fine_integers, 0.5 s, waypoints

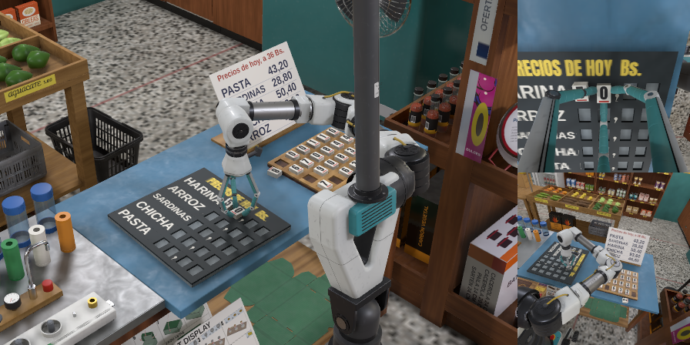R 502 -35 31, 0 0 -100, -87 50 0, 29, tips 0 -21 199, 18 11 200, -18 10 199. Base. Camera -830 1106 1383, 60 -56 -57, -67 -74 1
50178,-3466,3053,-15711,27174,18,2860,0,-2064,19947,1824,1059,19966,-1762,1021,19869,0,0,0

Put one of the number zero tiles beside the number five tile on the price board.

50182,-3481,2873,-15711,27177,12,2743,0,-1964,19947,1823,1059,20066,-1762,1021,19969,-1,20,0
